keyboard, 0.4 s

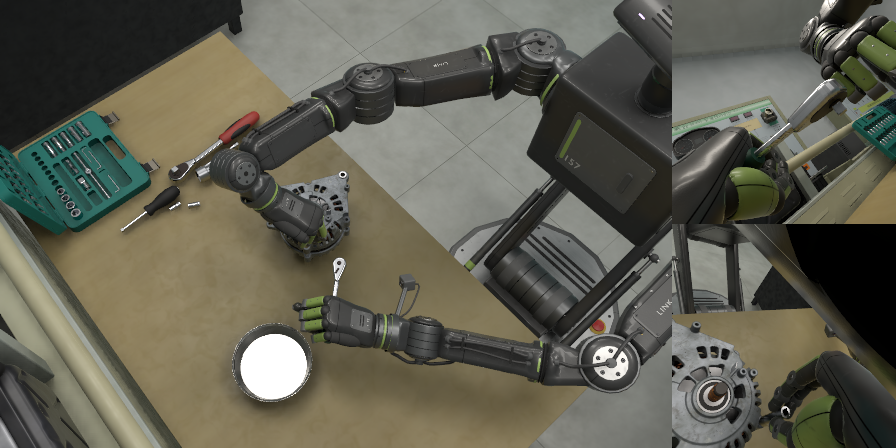R -68 1070 555, -1 100 -1, 96 1 -27, 2, tips 15 38 124, 24 55 125, 6 56 124, -10 43 56, -22 42 51. L -77 1063 389, -89 46 8, 45 89 -7, 0, tips 24 -67 106, 21 -45 62, 6 -40 64, -10 -39 62, -18 -34 50. Camera 1968, -1 88 47, 100 1 0

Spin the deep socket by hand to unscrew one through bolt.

R> e1 x2 thumb -1 -4 1 index 1 2 1 middle 0 3 2
